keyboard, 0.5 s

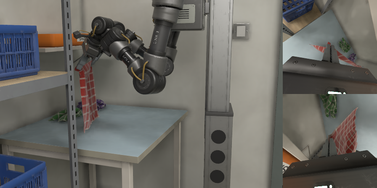R -250 137 1662, -61 79 -7, 79 59 -17, 2. L -269 135 1413, -54 81 23, -23 -40 89, 2. Base. Camera 1236, 0 18 98, 100 1 0

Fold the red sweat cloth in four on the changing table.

R> a27 r1 s11 i3 q4 L> a3 r1 s15 i1 q4 l1
